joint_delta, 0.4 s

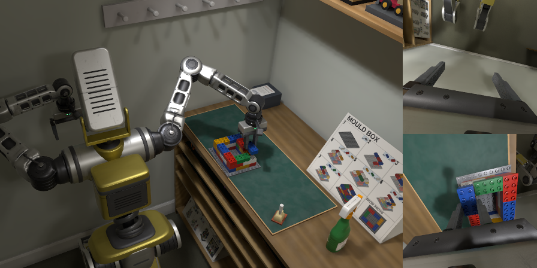R joints 126 34 79 110 65 70 40, 30 -588 103, 0 -1 -100, 5 100 -1, 31. L joints 108 31 -83 116 -69 97 -92, 333 73 175, 0 0 -100, 0 100 0, 110. Torso joints 241. Base. Camera -1031 235 1216, 68 -38 -63, -46 -89 3

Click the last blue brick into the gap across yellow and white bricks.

R498502504500501499504490 B500500500
